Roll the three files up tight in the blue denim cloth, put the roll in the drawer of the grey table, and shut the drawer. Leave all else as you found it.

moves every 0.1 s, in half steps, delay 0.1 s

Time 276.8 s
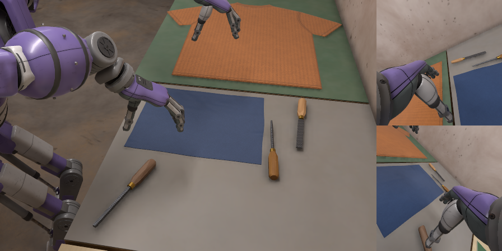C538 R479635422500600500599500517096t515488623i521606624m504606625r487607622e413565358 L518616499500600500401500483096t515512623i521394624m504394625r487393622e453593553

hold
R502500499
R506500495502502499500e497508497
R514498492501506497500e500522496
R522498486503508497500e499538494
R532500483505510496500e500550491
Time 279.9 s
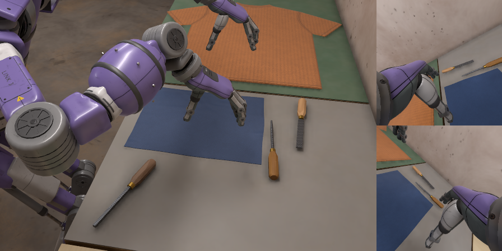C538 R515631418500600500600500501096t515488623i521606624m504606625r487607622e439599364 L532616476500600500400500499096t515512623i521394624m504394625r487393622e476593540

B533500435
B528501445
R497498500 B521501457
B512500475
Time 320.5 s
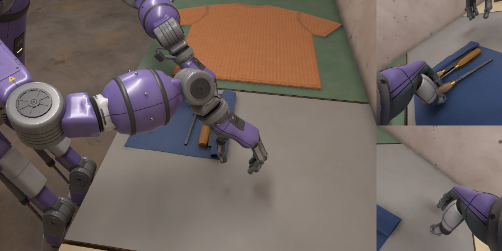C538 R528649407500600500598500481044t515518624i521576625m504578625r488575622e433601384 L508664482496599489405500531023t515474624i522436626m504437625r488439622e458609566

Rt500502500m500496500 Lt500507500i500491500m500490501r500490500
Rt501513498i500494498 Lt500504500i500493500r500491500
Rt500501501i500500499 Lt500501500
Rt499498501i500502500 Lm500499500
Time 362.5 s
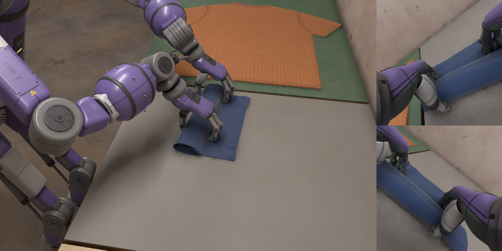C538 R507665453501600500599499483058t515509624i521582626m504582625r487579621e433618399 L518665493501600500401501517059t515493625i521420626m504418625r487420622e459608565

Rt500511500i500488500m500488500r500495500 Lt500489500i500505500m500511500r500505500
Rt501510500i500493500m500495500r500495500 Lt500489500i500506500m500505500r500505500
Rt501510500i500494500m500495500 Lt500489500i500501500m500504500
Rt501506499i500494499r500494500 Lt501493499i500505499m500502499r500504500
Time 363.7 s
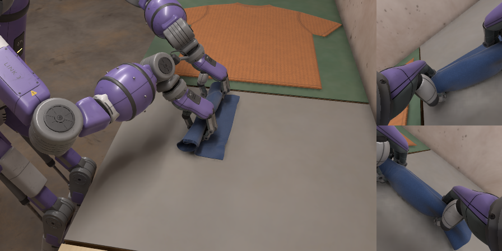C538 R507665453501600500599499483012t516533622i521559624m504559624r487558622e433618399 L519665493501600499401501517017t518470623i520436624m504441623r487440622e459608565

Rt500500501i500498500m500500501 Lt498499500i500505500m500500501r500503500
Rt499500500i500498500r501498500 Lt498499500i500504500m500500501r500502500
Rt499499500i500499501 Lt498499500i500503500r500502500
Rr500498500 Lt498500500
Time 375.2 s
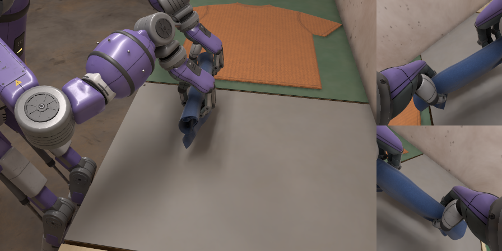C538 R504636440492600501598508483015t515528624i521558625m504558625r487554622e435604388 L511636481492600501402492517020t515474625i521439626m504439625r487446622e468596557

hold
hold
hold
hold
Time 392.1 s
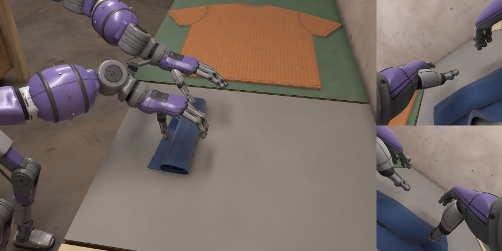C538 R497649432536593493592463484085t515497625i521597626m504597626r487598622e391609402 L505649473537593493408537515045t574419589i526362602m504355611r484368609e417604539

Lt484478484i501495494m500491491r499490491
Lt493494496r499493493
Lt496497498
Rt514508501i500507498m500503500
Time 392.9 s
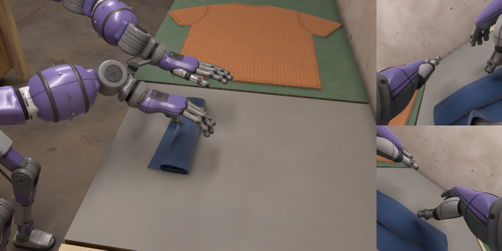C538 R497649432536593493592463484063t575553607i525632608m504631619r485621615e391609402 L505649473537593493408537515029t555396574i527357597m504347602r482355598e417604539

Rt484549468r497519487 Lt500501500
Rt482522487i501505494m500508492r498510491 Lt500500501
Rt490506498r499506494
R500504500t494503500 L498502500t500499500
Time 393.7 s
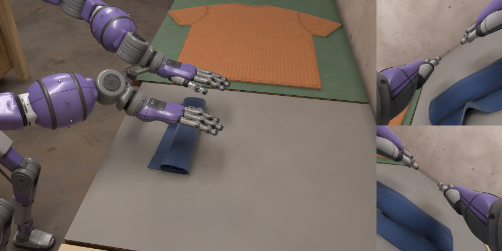C538 R495658432539592493591461484030t556604575i527643596m504653602r482645597e388615404 L503658474539592494409539515030t556396574i527357597m504346602r482355598e415609538

R480586503499500494500 L486584502
R489566504499498496500e487526517 L490566502499500496500
R494550501t499500500e495514515 L496550501
R498542500500500498500e497512517 L498542500
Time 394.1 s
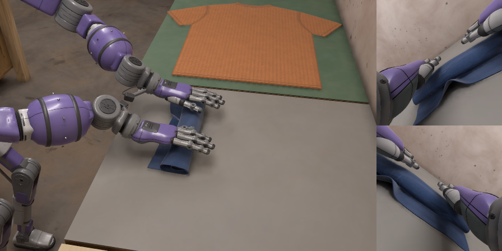C538 R492674433542591493589458485030t556604574i527643597m504653602r482645597e385621407 L501674474542591493411542515030t556396574i527357597m504346602r482355598e410617534

R500524500e498506513 L500522500
hold
L500504502500500500500
hold
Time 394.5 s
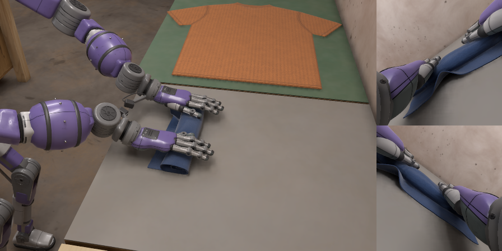C538 R492676433542590493589457485029t555604574i527643597m504653602r482645597e384622409 L501676474542590493411543515029t556396573i527357597m504346602r482355598e410618533

Rt501500501
R498502500 L498502500t499501502
R482502503 L482502503
R462502505t498500501 L463502508e492506538
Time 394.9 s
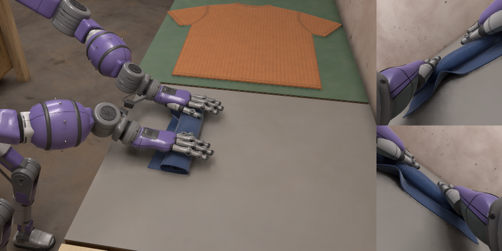C538 R491676433542590493589457485030t557604574i527643597m504653602r482645597e384623408 L500676474542590493411543515030t556396574i527357597m504346602r482355598e409619534

R450502505t496501501 L451502511e488508547
R446502505t496501501 L447504511e485510543
R450504507t501499501 L453504508t499501501
R458504505t501499501 L459504509
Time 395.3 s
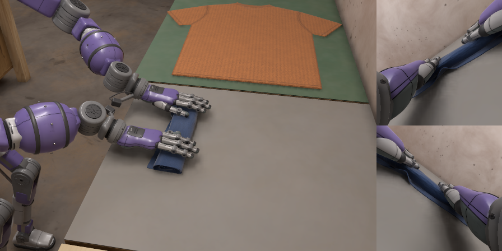C538 R481676435543590493589457485028t554605574i527643597m504653602r482645597e376626402 L490676476542590493411543515030t555396574i527357597m504346602r482355598e406621543

R474504502 L475504506
Rt501499502 Lt500501502
hold
hold
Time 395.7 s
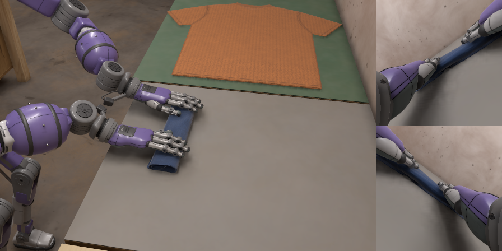C538 R478676436543590493589457485029t556604574i527643597m504653602r482645597e374627400 L486676477542590492411543515030t554396574i527357597m504346602r482355598e405621545

R498504498 Lt501501502
R496504499t501498502 L496502503
R480504501 L483502505
R462502505 L465504506t501501502
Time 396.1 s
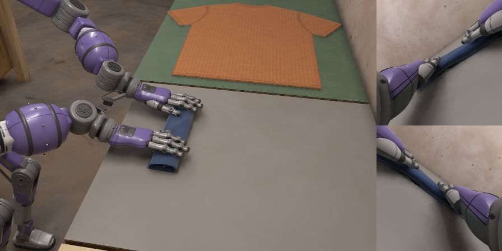C538 R476676436543590493589457484030t556604574i527643597m504653602r482645597e373627400 L485676477542590492411543515030t555396574i527357597m504346602r482355598e405622546

R448502507 L455504508
R446504507t500499503e470506479 L455502508t501501501
R448504507e472504479 L455502508t502501501
R453496508t500500499 L455500508t500500499i500502503
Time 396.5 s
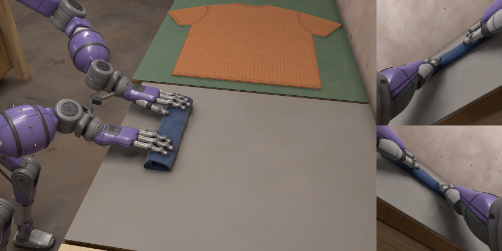C538 R466676437543590493589457485031t556603576i527643596m504653602r482645597e367629395 L476676479542590493411543515032t556397576i527355595m504346601r482355598e401624552

R462478503500500502500t500501498 L463490507t499499499e494496525
R472454493501500504500 L475474508t497498499m500502502
R461446476501500508500 L490458522501500506500t495498499
R441444464502500510500 L501446538501500508500t499499499
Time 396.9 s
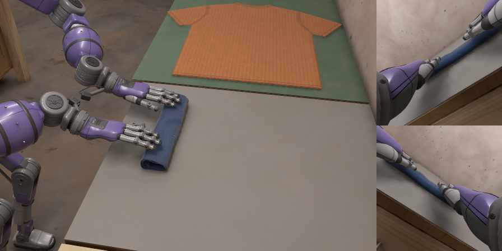C538 R458669436540591493590459484030t556604574i527643596m504653602r482645597e363627389 L470671481541591493410542515029t554396575i527357598m504347602r482355598e400622557

R427444456502500512500e460456432 L507436552502500512500t502500499i500499499
R425442454502500512500e460450432 L509434561502500514500
R427442452502500514500e456444435 L510434567502500514500
R427446456502500514500e455444441 L507440564502500514500
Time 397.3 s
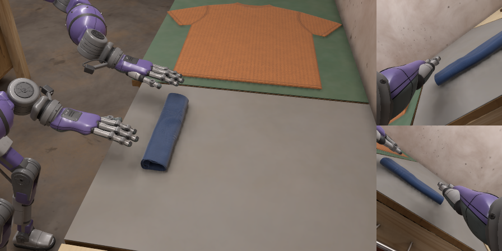C538 R442657426533594495593467484030t556604574i527643596m504653602r482645597e353617375 L471658493533594494407533516029t556396574i527356597m504347602r482355598e401611569

R432448457502500512500 L508440557502500512500t501501500
R441456464502500510500 L506452548502500512500m500499500
R454464471501500508500 L507462537501500508500t499500500
R470476479501500506500 L504474526501500506500
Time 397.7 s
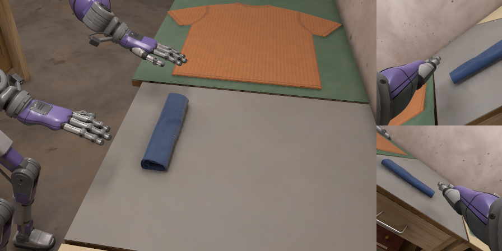C538 R429647419526596496595473484030t556604574i527643596m504653602r482645597e345606365 L473647504526597495405526516031t556396574i527356597m504346602r482355598e400602577

R486488488 L502488514m500499499
R495496497498500502500 Lm500499498
L500500500
hold
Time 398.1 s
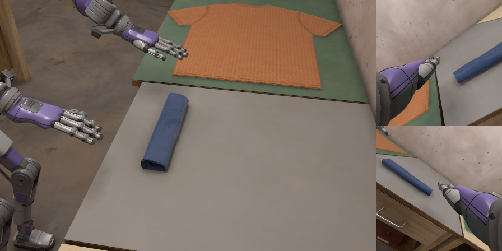C538 R427646417525597495595475484030t556604574i527643596m504653602r482645597e343604364 L473646506524597496404525516029t555396574i527356597m504347603r482355598e400601578

Ri500500501 Lm500499498
Rt510493504i499496506m500498502 Lm500498497
Rt522468521i497485516m500489510r501494506
Rt513438538i495476520m500475518r503485514 Lm500497497
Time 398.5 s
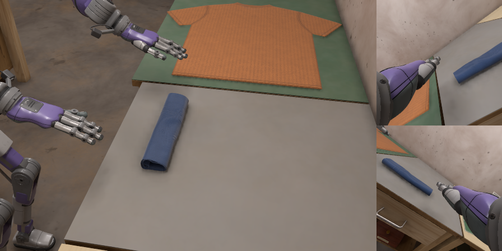C538 R427646417524597495595475484035t568594581i526638604m504649606r482644599e344604364 L473646506524597496404525516029t555396574i527356597m504349605r482355598e400601578

Rt479416544i495470520m500463518r504473519
Rt442416528m500466512r504473516 Lm500497496
Rt451447511i499487506r502483509
Rt466472498r501488504 Lm500500499
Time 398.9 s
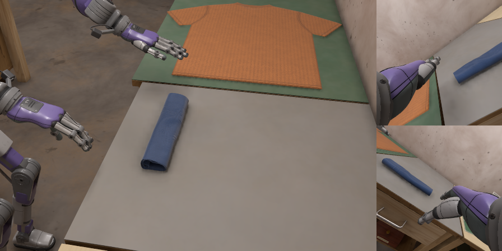C538 R427646417524597495595475484095t528498626i521608623m504609625r487613620e344604364 L473646506524597496404525516030t555396574i527356597m504346601r482355598e400601578

Lm500501501
hold
Rt499498500 Lt501500501
Lt511508505i499505506m500503503
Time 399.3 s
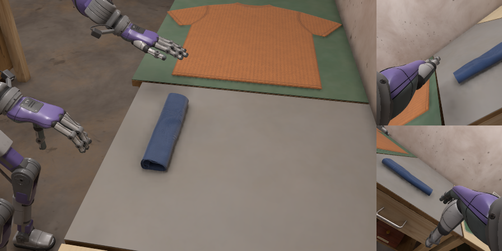C538 R427646417524597495595475484096t515488623i521606624m504607625r487607621e344604364 L473646506524597496404525516030t556396574i527356597m504347602r482355598e400601578

Lt522533521i498512513m500513512r501505506
Lt513562538i496527522m500529519r503518515
Lt479584544i496527519m500534518r504528519
Lt442584529i497519512m500531511r504523514
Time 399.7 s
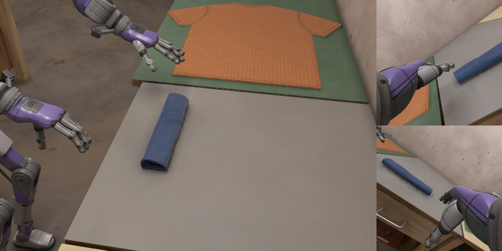C538 R427646417524597495595475484096t515488623i521606624m504607625r487607621e344604364 L473646506524597496404525516063t571456613i523381618m504375621r485373613e400601578

Lt450553511i498513506m500519504r502520509
Lt468528498
hold
Lt494505498
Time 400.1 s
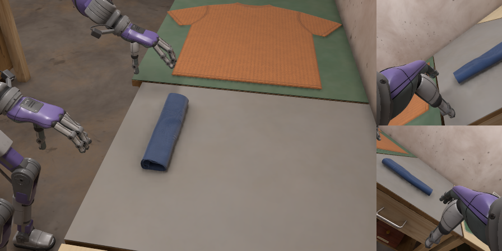C538 R427646417524597495595475484096t515488623i521606624m504607625r487607621e344604364 L473646506524597496404525516096t518511623i521394624m504394625r487393622e400601578

hold
R500504502t500507502i500492502m500497500r500496500 L499502496t498494501i500503501m500503500r500503500
R501524518499500494500t500513502i500487502m500491500r500490500 L495506468501500506500i500505501m500505500r500505500e519502478
R505550538498500488500t499515501i500485501m500488500r500487500 L491510437502500512500i500505501m500505500r500505500e536508451
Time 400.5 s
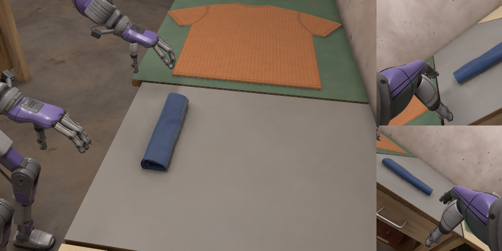C538 R427648419526596495595474484091t516494625i521598626m504603625r487602621e344606365 L472646503523597496404523516095t515508624i521398626m504397625r487396622e402601576

R507570552499500484500t499511500i500489500m500488500r500487500 L493512414503500516500t500496501i500499500m499500500r500504500e546514427
R509582561499500482500t500509499i500490499m500488500r500487500 L499514403503500518500t500492502i500499500m500501501e548514413
R508590568497500480500t500510500i500489500m500488500r500487500 L521514409503502518500t500500501i500498499m500502500
R508590570497500480500t500512500i500488500m500488500r500487500e504578568 L548510427503502516500t500498500i500497499m500502500
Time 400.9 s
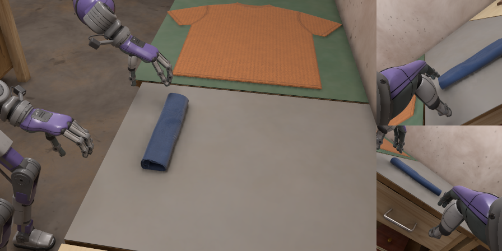C538 R429664431538592494591462484061t515509624i521583625m504587625r487584621e345622376 L473649485511599498402511517087t515502625i521402626m504399626r487400622e411603559

R508588570497500480500t500511500i500488500m500488500r500488500e504570570 L572508447502500514500t500494501i500499500m500502500
R510586567497500480500t500509500i500495500m500488500r500495500e503564573 L580504460502500512500t500486501i500502500m500503500
R508580559497500482500t500502500i500495500m500495500r500495500e500554571 L568502472501500508500t500486501i500505501m500504500
R511572549497500484500t500503500m500496500e503542562 L550502483501500504500t500493500i500503501
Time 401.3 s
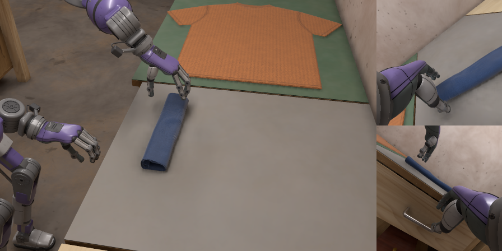C538 R432682445550586491585450485038t515520625i521573625m504573625r487574621e345636391 L487651475501600500402501518073t515491626i521405627m504403625r487400622e418601542

R515558530498500490500t500501500i500498500m500499500 L527500493t500515498i500496498m500498500
R519552515499498496500t501510498i500495499m500496499 Lt500517498
R525546502500500498500t500502500i500499500m500499500
R528544497i500501500
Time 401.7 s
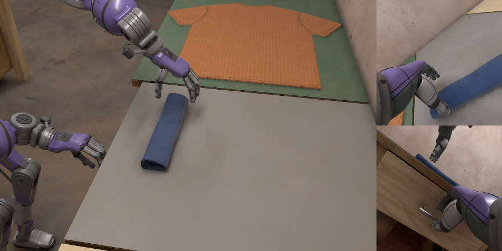C538 R436693449554584491583445486028t515526624i521568625m504570625r487571621e347640400 L490651474501600500402501518089t515504625i521401625m504401625r487400622e419600538

R528538495
R521532494t500499500
R511518496
R504506499
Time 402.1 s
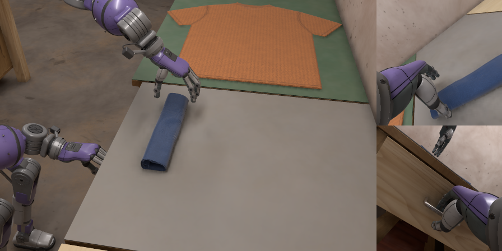C538 R440700448554584490582445486032t515523624i521570625m504570625r487571621e350642403 L490651474501600500402501517090t515505624i521401625m504401625r487400622e419600539

R502500500
hold
Rt500503500i500498500m500498500r500498500
Rt500505500i500495500m500496500r500496500
Rt500505500m500496500r500496500
Rt500505500i500495500m500495500r500496500
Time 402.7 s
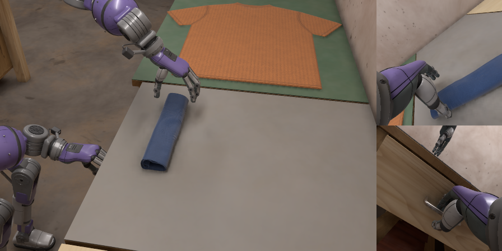C538 R440700448554584490582445485025t515527624i521567625m504567625r487568621e350642404 L490651474501600500402501517090t515505624i521401625m504401625r487400622e419600539

Rt500504500i500495500m500495500r500496500
Rt500504500i500495500m500495500r500496500
Rt500504500i500495500m500495500r500496500
Rt500504500i500495500m500495500r500496500
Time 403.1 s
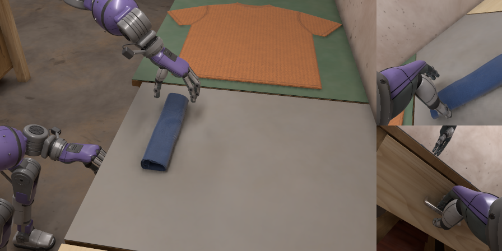C538 R440700448554584490582445486014t515532624i521561625m504561625r487563621e350642404 L490651474501600500402501517090t515505624i521401625m504401625r487400622e419600539

Rt500504500i500495500m500495500r500496500
Rt500504500i500495500m500495500r500496500
Rt499504500i500499500m500495500r500495500
Rt499505500m500495500r500498500
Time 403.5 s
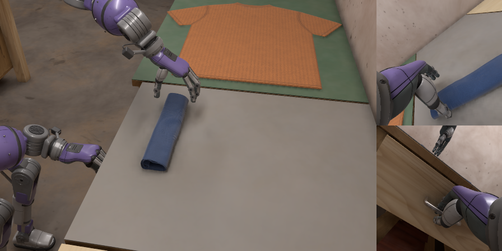C538 R440700448554584490582445486004t516537624i521557626m504554625r487559622e350641404 L490651474501600500402501517090t515505624i521401625m504401625r487400622e419600539

R496500501t500505500r500501500
R487500504i500498500m500499500r500499500
R474500504t501507497i499493498m500497498r500498499e491498493
R459500507t502518491i499485494m501492495r501495498
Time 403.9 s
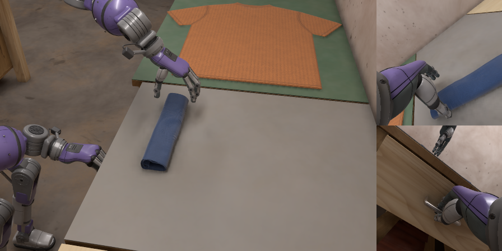C538 R440700448554584490582445485000t515542624i521560627m504555627r487561623e349641403 L490651474501600500402501517090t515505624i521401625m504401625r487400622e419600539

R441500510t504528484i498476489m501486492r501492497
R425500515t504526485i498475489r501492497
R418498516i496477490
R416496519e455502488
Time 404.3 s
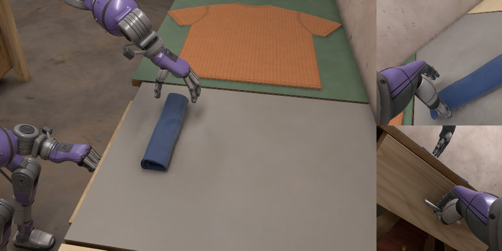C538 R429701450554584490583445485000t517548621i524557626m504552625r487559622e342642401 L491651474501600500402501517090t515505624i521401625m504401625r487400622e419600539

R416496517e458502489
R416496517r501493497e456502491
R414496517e454502494
R416496517e457500495
